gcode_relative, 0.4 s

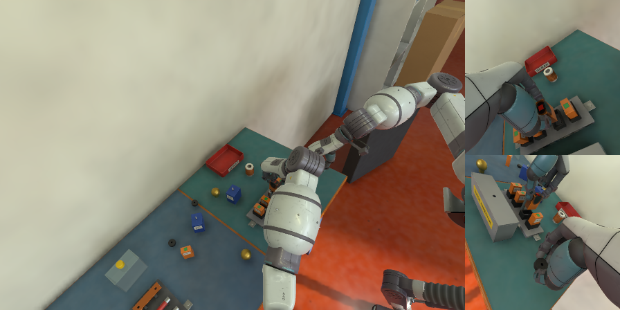R 594 -257 72, 0 1 -100, 94 34 0, 21, tips 22 36 153, 33 79 154, 9 77 154. L 723 -105 106, 0 0 -100, -97 26 0, 14, tips 21 -34 153, 24 -83 155, 9 -55 80. Base. Camera 555 453 923, 35 -57 -74, -90 -42 -10

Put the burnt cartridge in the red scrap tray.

T1 G91 G1 X0.0 Y0.0 Z0.0 A0.0 B0.0 C0.0 S5.6
T2 G91 G1 X43.6 Y-16.0 Z47.6 A-0.1 B0.1 C3.9 S0.0
